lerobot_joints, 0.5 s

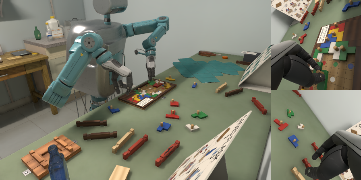R joints 7 58 49 133 73 -106 17, 381 -441 976, 0 0 -100, 100 0 0, 12, tips 15 28 125, 15 65 126, 7 43 74. L joints 114 28 -111 132 56 -47 57, 379 -3 859, -1 1 -100, -46 89 1, 0, tips 16 -36 125, 16 -59 125, 7 -44 69. Torso joints 201. Base. Camera 657 -1071 1310, -30 85 -43, 95 32 -3
{"right_j1.pos": 7.4, "right_j2.pos": 57.6, "right_j3.pos": 48.7, "right_j4.pos": 132.6, "right_j5.pos": 73.2, "right_j6.pos": -106.2, "right_j7.pos": 16.7, "right_grip.pos": 12, "right_thumb_x.pos": 14.8, "right_thumb_y.pos": 27.5, "right_thumb_z.pos": 124.7, "right_index_x.pos": 15.3, "right_index_y.pos": 65.3, "right_index_z.pos": 125.7, "right_middle_x.pos": 6.5, "right_middle_y.pos": 43.4, "right_middle_z.pos": 74.1, "left_j1.pos": 114.1, "left_j2.pos": 28.2, "left_j3.pos": -110.6, "left_j4.pos": 132.2, "left_j5.pos": 55.6, "left_j6.pos": -47.1, "left_j7.pos": 56.6, "left_grip.pos": 0, "left_thumb_x.pos": 15.5, "left_thumb_y.pos": -36.3, "left_thumb_z.pos": 124.7, "left_index_x.pos": 16.0, "left_index_y.pos": -59.2, "left_index_z.pos": 125.4, "left_middle_x.pos": 6.7, "left_middle_y.pos": -44.2, "left_middle_z.pos": 69.3, "t1.pos": 201.4, "forward.pos": 0.0, "left.pos": 0.0, "turn_left.pos": 0.0}

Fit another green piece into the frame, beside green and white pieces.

{"right_j1.pos": 7.4, "right_j2.pos": 57.6, "right_j3.pos": 48.8, "right_j4.pos": 132.6, "right_j5.pos": 73.3, "right_j6.pos": -106.2, "right_j7.pos": 16.6, "right_grip.pos": 12, "right_thumb_x.pos": 14.6, "right_thumb_y.pos": 27.8, "right_thumb_z.pos": 124.1, "right_index_x.pos": 15.3, "right_index_y.pos": 65.7, "right_index_z.pos": 125.9, "right_middle_x.pos": 6.5, "right_middle_y.pos": 43.3, "right_middle_z.pos": 74.1, "left_j1.pos": 111.8, "left_j2.pos": 20.2, "left_j3.pos": -109.6, "left_j4.pos": 128.5, "left_j5.pos": 54.8, "left_j6.pos": -46.1, "left_j7.pos": 55.7, "left_grip.pos": 0, "left_thumb_x.pos": 16.1, "left_thumb_y.pos": -40.9, "left_thumb_z.pos": 123.5, "left_index_x.pos": 16.6, "left_index_y.pos": -54.6, "left_index_z.pos": 124.1, "left_middle_x.pos": 6.6, "left_middle_y.pos": -44.2, "left_middle_z.pos": 69.1, "t1.pos": 200.8, "forward.pos": 0.0, "left.pos": 0.0, "turn_left.pos": 0.0}
